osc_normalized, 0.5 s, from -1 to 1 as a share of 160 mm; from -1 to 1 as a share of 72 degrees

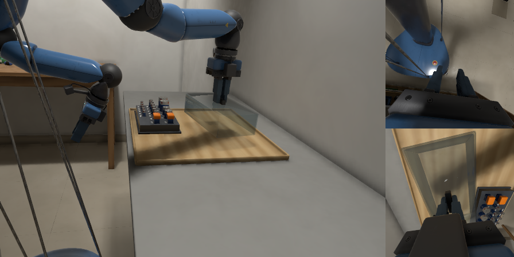R 578 119 904, -2 3 -100, -98 -20 2, 13. L 139 215 756, -47 7 -88, -2 100 9, 35. Base. Camera 272 -781 1121, 23 92 -32, 97 -22 7

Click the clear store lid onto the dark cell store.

[-0.631, 0.439, 0.272, -0.013, -0.011, -0.067, 0.99, 0.000, 0.000, 0.000, 0.000, 0.000, 0.000, 0.26, 0.000, 0.000, 0.000]
